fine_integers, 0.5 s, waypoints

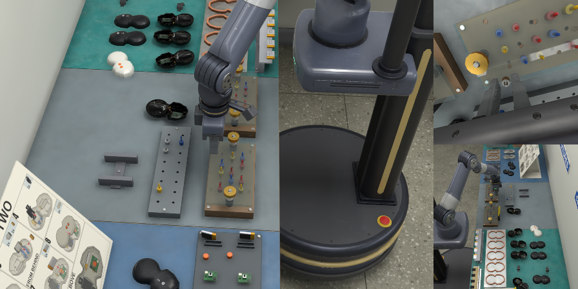R 374 401 863, 0 0 -100, 2 100 0, 19. Base. Camera 318 1344 1902, 4 -67 -74, -100 -6 0
37446,40109,86260,303,31386,17,1940,0,0,0

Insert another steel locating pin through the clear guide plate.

43040,38453,89396,301,31375,30,1940,-5,17,0
